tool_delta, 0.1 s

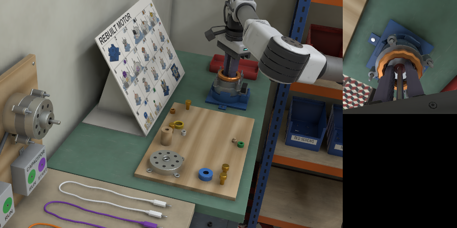R 234 648 1314, 0 100 0, -49 0 87, 19. Camera 737, 4 53 85, 100 -8 0

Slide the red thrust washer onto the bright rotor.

R500500501500500500515
